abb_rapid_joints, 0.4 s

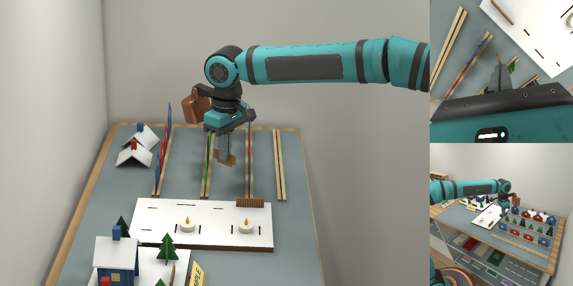R joints 38 2 100 0 78 13, 541 -381 120, -1 0 -100, 78 62 -1, 2. Base. Camera 916 1109 893, -21 -88 -44, -98 22 2
MoveAbsJ [38.3,1.9,99.7,-0.3,78.4,13.2], vmax, fine, tool0;
g_MoveTo 1.9;
Set_base [0.0,0.0,0.0];

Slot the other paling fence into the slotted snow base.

MoveAbsJ [31.9,5.8,97.4,0.1,76.5,0.5], vmax, fine, tool0;
g_MoveTo 0.0;
